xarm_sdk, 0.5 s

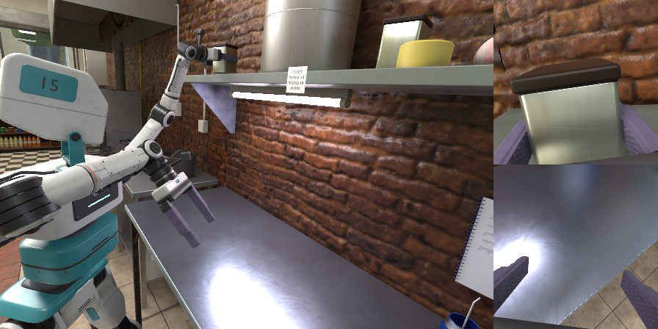R 521 -68 1147, 63 -1 -78, 0 -100 1, 128. L 411 630 1682, 49 87 0, 87 -49 0, 84. Camera 714 -694 1522, -13 96 -26, 99 15 7
right.set_servo_cartesian([521.2, -68.3, 1147.4, 179.6, -38.8, 0.1])
right.set_gripper_position(848)
left.set_servo_cartesian([410.5, 629.8, 1681.6, 106.0, -89.8, 134.9])
left.set_gripper_position(555)

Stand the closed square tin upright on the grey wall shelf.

right.set_servo_cartesian([521.2, -68.4, 1147.4, 179.6, -38.8, 0.1])
left.set_servo_cartesian([410.4, 629.9, 1668.5, 163.8, -89.7, 77.2])
left.set_gripper_position(487)
